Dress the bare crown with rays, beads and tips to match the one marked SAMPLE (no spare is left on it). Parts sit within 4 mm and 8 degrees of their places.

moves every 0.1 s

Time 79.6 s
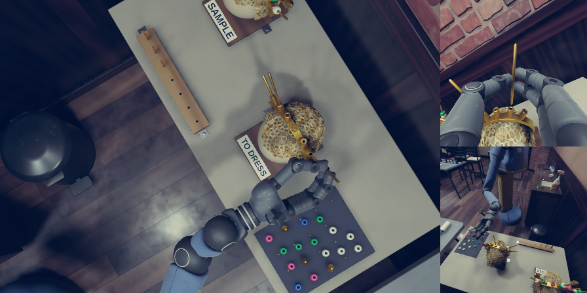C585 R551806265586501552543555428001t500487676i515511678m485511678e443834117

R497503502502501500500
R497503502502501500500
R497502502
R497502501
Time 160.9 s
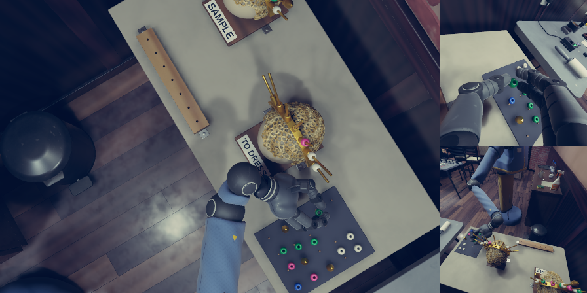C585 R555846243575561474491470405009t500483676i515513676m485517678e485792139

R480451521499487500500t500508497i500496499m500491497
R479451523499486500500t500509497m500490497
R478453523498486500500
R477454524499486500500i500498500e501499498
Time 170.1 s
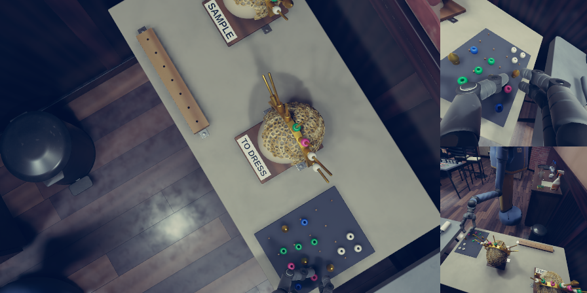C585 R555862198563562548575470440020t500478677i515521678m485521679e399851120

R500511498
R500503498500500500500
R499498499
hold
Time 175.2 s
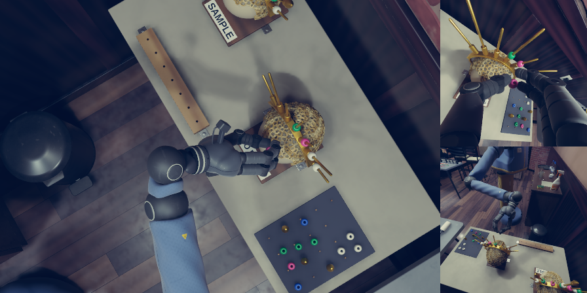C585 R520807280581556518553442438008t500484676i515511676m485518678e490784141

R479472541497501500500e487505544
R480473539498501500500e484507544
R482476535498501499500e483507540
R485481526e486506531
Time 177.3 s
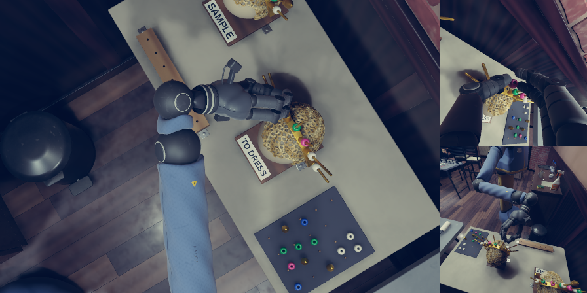C585 R527796305582555513551438440008t500484676i515511676m485518678e483783168

R505501500
R501504498
R500504497
R500504497
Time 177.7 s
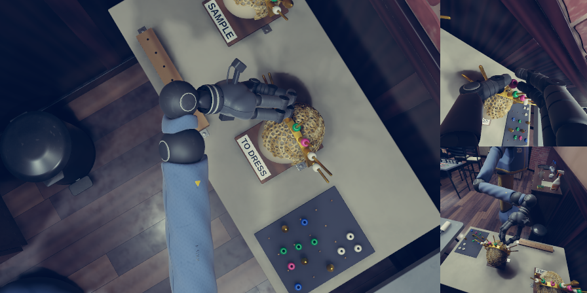C585 R529798305582555513551438440008t500484676i515511676m485518678e483783168

R500503497
R500503498
R500502498
R499501498t500505498
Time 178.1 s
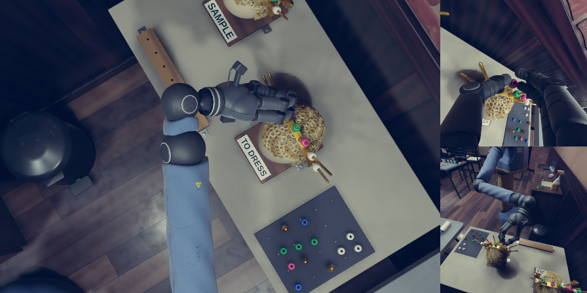C585 R530800304582555513551438440008t500484676i515511676m485518678e483784167

hold
hold
hold
R501509496
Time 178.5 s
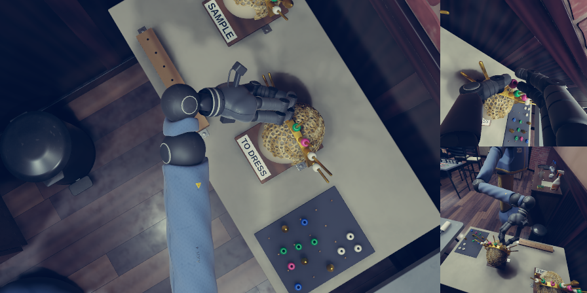C585 R529801304582555513551439440008t500484676i515511676m485517678e483784167

R503521493
R503525491
R503518493
R501509495
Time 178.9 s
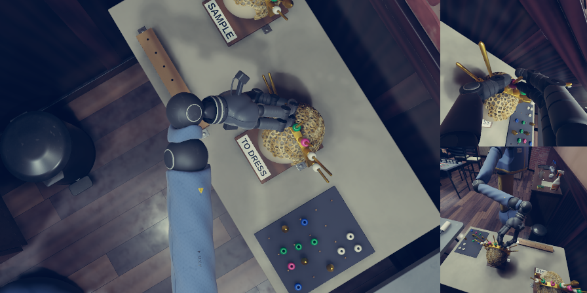C585 R531811302582555513551438440008t500484676i515511676m485517678e482786163

hold
hold
hold
Rt500504499m500493498
Rt500501499m500498499
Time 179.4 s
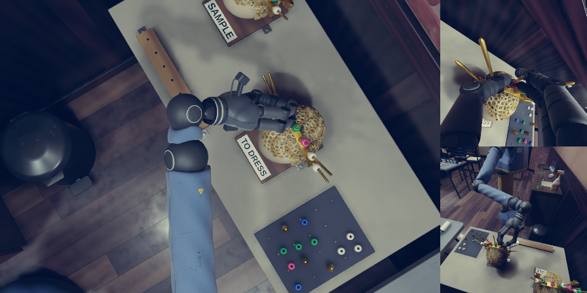C585 R531811301582555513551438440008t500484676i515511676m485517678e482786163

Rt500499500i500501500m500501500
Rt500498500i500502500m500502500
Rt500497500i500504500m500503500
Rt500496500i500505500m500504500
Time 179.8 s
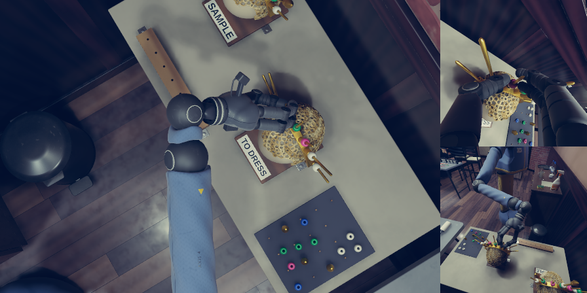C585 R531811301582555513551438440012t500481677i515513676m485520679e482786163

Rt500495500i500507501
R499498499i500506502
Ri500505502
hold
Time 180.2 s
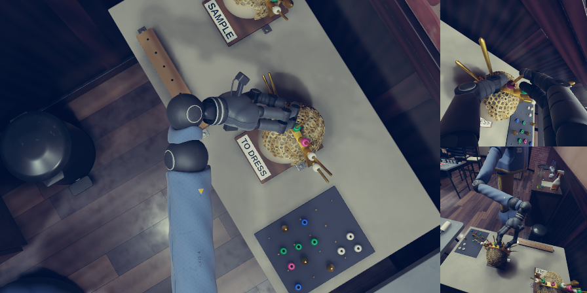C585 R531811302582555513551438440023t500476677i515521678m485523679e482786163

Ri500502500
hold
Ri500501500
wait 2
R490492491t500502500i500499500m500497499
R481487483t500505498i500497499m500495498
R475483477t500501500i500499500m500498499
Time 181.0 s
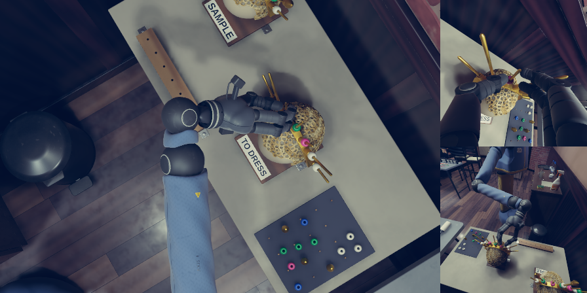C585 R529809299582555513551439440022t500477676i515522678m485522678e484786160

R475486473500499500500
R481493469501498501500m500501501
R489501465501496502500
R493506464501495502500
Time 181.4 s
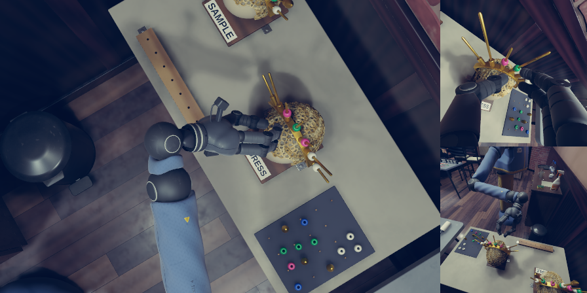C585 R520806287581556518554440441020t500478676i515521678m485521678e486788148

R495508463501495502500
R496509463501495502500
R497510464502495502500
R499511462502494502500
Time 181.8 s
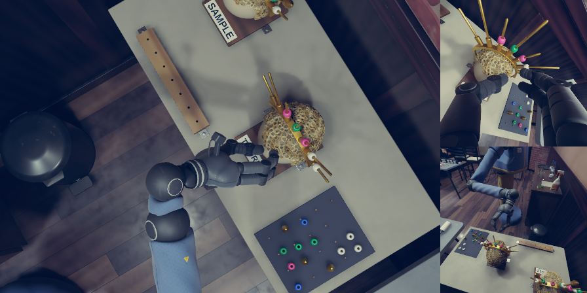C585 R518810272577559526561444444020t500478676i515521678m485521678e482798129

R501512460502494502500
R502513461502494502500
R504512466502494501500
R505511470502495501500e450544472
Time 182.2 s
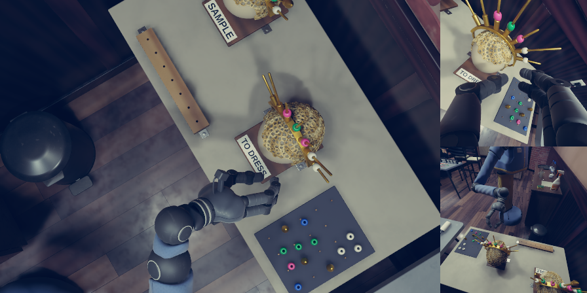C585 R519816257571561535569448449020t500478676i515521678m485521678e465816111

R506511472502495501500e446542479
R508511473502495502500e439543488
R510512474502494502500e436542499
R511512475502494502500e437538508
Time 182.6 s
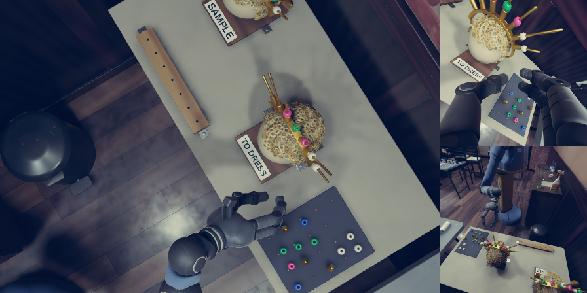C585 R523821246567562542574452453020t500478676i515521678m485521678e441834106

R512513475502494502500e440533516
R516514474502494502500
R520516473503493503500
R523518473503492503500e460515548
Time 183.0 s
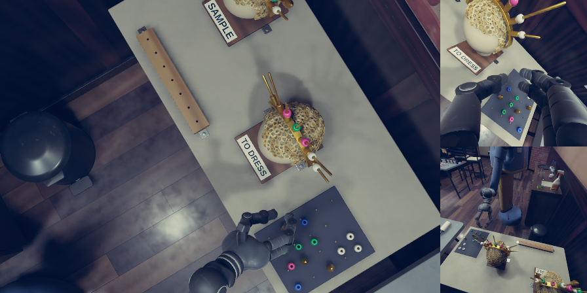C585 R530827236560562550580456459020t500478676i515521678m485521678e415847118

R530522472503491504500e488504538
R537524471502491504500
R542525474503491505500
R544524478503491504500
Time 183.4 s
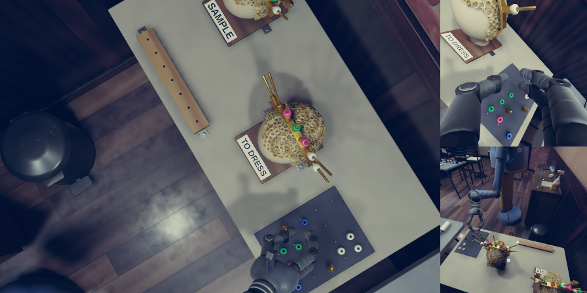C585 R542836226551562559586460467020t500478676i515521678m485521678e416846128

R546523481503490504500
R545522483502491504500
R546521483503491504500
R543524484503492503500
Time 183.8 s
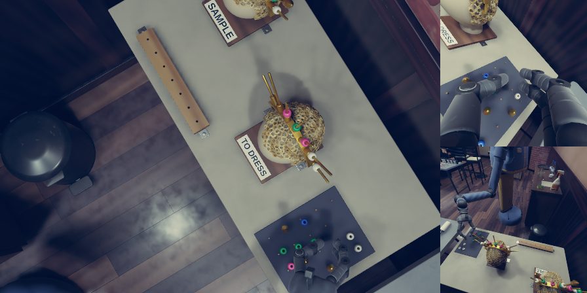C585 R564849219537562569592467479020t500478676i515521678m485521678e434839125

R535527487502494503500
R524529491501496502500
R512525494500498501500
R503518497
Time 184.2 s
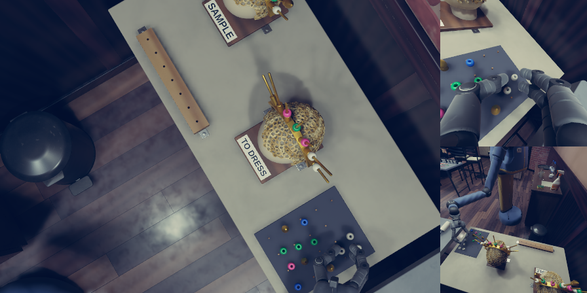C585 R575861215530561573595471485020t500478676i515521678m485521678e445833122

R499508499
R499501499500500499500
hold
hold
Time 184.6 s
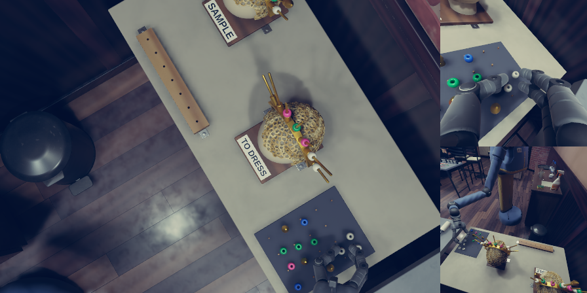C585 R575863215530561573594471486020t500478676i515521678m485521678e445833121

hold
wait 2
R499505499e501499504
R500513499
R499515500
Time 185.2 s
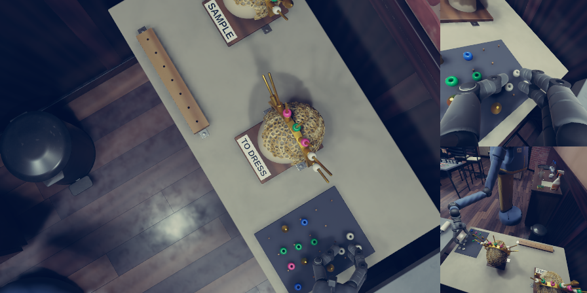C585 R575867215530561573595471486020t500478676i515521678m485521678e444833122

R500510499
R499509499
R499507499
R499504499
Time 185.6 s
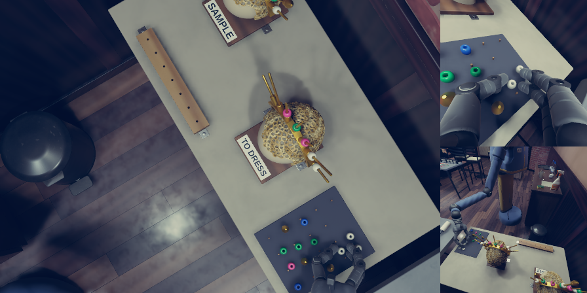C585 R575872215530561573595471486020t500478676i515521678m485521678e443834122

hold
hold
Rt500504500i500497500m500495500
R499498500t500505500i500496500
Ri500496500m500495500
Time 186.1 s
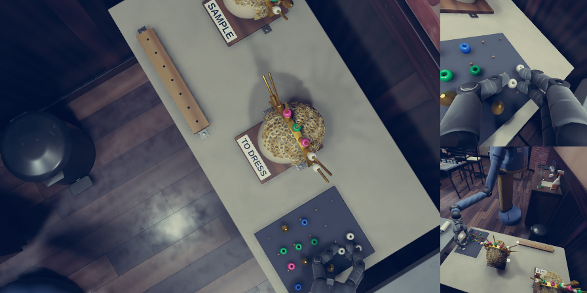C585 R575872215530561573594471486017t500480676i515520678m485519678e443834122

Rt500501500i500499500m500499500
Rt500503498i500498499m500496498
R499498499t500508497i500495498m500493497
R499496499t500511495i500493497m500490496
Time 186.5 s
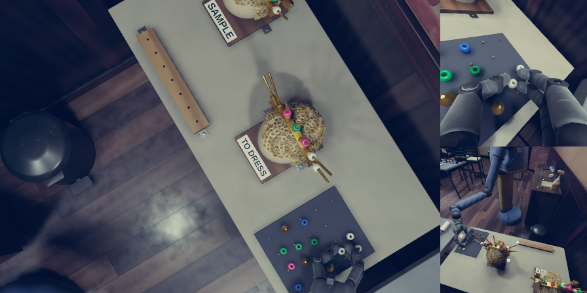C585 R575872215530561573594471486011t500483676i515516677m485517678e443834122

R498483500t500510496
R497469502499501500500i500496499m500489496
R489460512498503498500t500508497
R479459523497505496500
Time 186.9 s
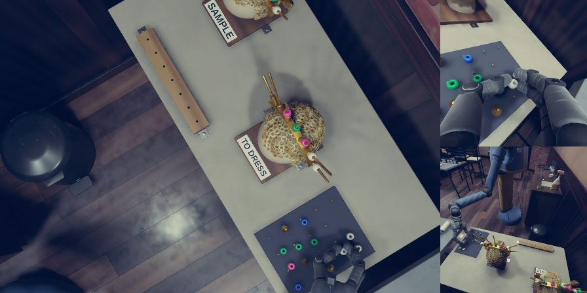C585 R573862217532562571594469484006t500485675i515510675m485517678e442834123

R470464532496507495500e473515519
R467470536496507494500
R465473539495508494500
R466473539495509493500
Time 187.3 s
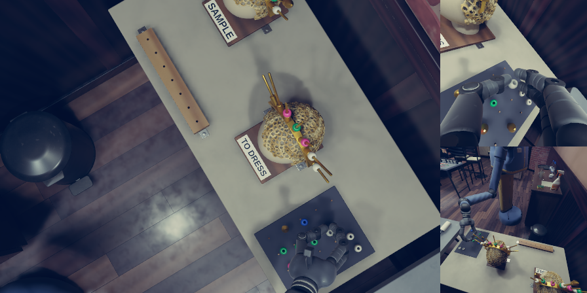C585 R561849231544564563589461477006t500485675i515510675m485517678e430841130

R466472539495509493500
R465473539496508493500
R465472539496508493500e507498480
R465473538496508493500e528489470
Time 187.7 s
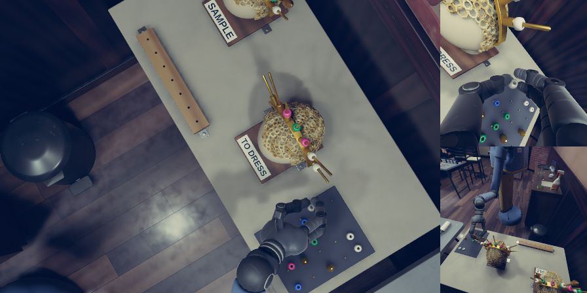C585 R547838247557563552582451470006t500485675i515509675m485517678e425843128

R467474536496508493500e546479470
R470477533496507494500e555471479
R472478531497507494500e554468494
R474478529497506494500e551466506
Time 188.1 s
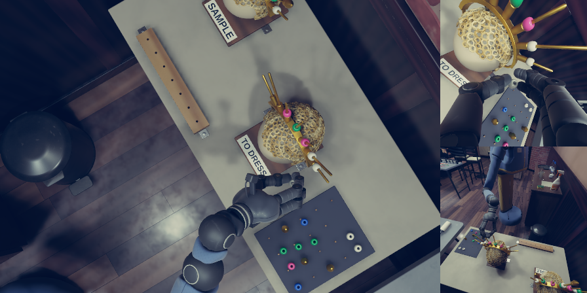C585 R535828262567561542574443464006t500485675i515509675m485517678e446832119

R475480527497506495500e551463516
R477479526497505496500e552458523
R479481524497505497500e547456529
R480482523497505497500e543454532
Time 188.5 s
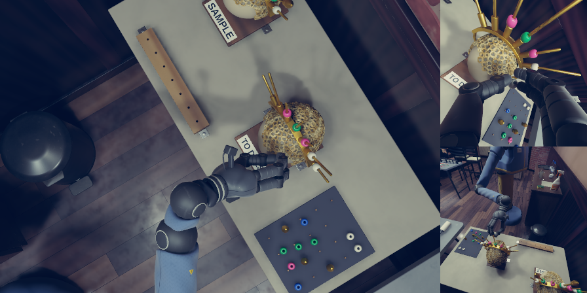C585 R525822272574558534567437462006t500485675i515509675m485517678e469813126

R480481524497505497500t500508498m500487496
R480481525497505497500
R480480527497505497500
R480481527497505497500e512471540
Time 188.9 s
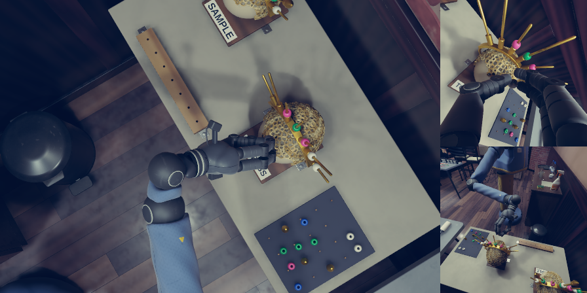C585 R518816282580555525560431460006t500485676i515509675m485517679e487788141

R480480528497504497500t500506498i500501501m500489496e502483538
R480481528497504498500t500505498i500502501m500490496e495492538
R480481528498504498500t500504499i500502501m500491497e490497539
R481482528497504498500t500503499i500502501e487500539
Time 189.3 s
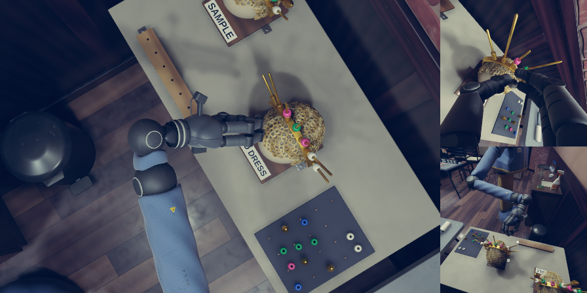C585 R512809293584551516553426458007t500484676i515511676m485517679e489778157

R482482530497505497500t500503499i500502501m500492497e485501542
R483481531497505497500t500503499i500502501e482501543
R483480532497505497500t500503499i500502501m500493498e478502546
R483478534497506496500e474500550
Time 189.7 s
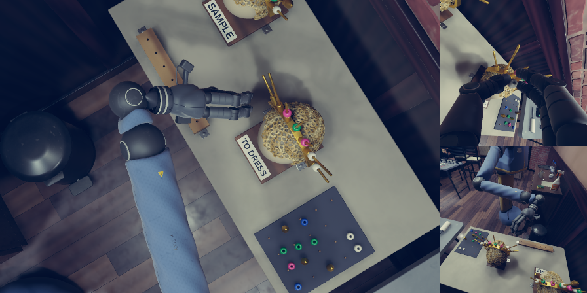C585 R506803304588548508547422458009t500483677i515513677m485517678e483777175

R483480533497505496500t500503499
R487483526497504497500t500502499i500501500m500494498
R493489514i500502500
R497494505500501499500
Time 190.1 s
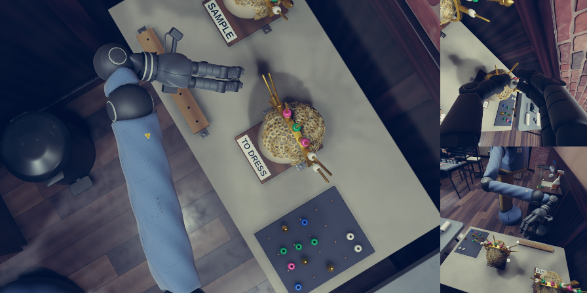C585 R501795317590543500539418459010t500482677i515514677m485517679e476774191

R499497499t500503499i500501500
Rt500505498i500499499m500493497
Rt500506498i500498499m500492497
Ri500498499
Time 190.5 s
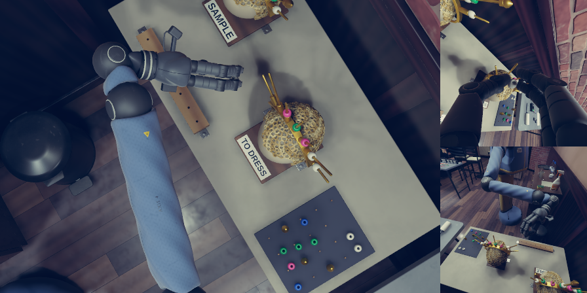C585 R500795317590543499539418459010t500483677i515514677m485516678e475773191

Rt500507497i500497499m500491496
hold
Rm500491497
Rt500507498m500490497
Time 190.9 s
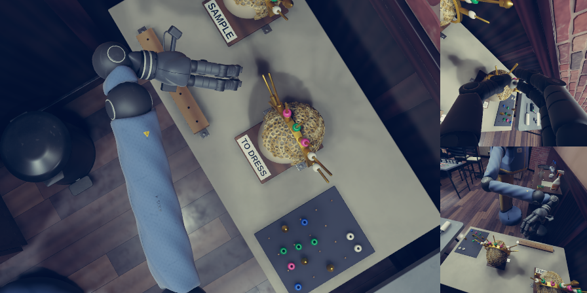C585 R500795317590543500539418459008t500484676i515512676m485517678e475773191

Rt500508497i500498499m500489496
R505498501i500499500
R515497506t500507497m500490496
R525496510t500506498
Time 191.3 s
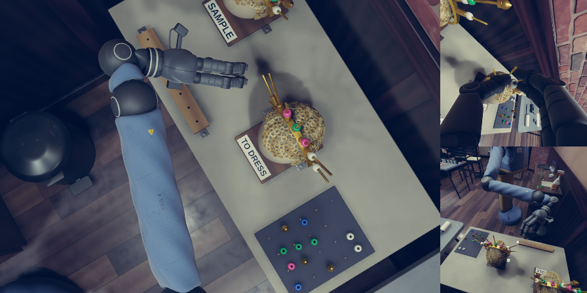C585 R505795319590543499539418458007t500484676i515511676m485517678e476773192

R531496511500499501500i500501500
R530497511t500505498
R524496508m500491497
R516497505i500501501
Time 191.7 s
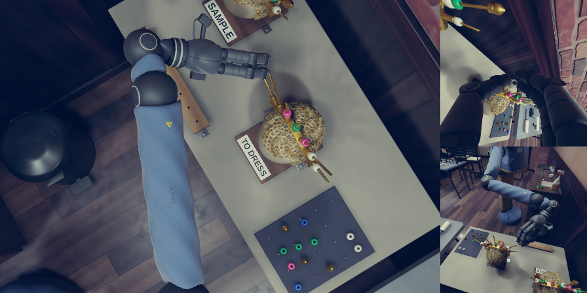C585 R517794323590544500540418459008t500483676i515511676m485517678e476770194

R509500501
R504502498t500506498m500490496
R501502496
R501502495
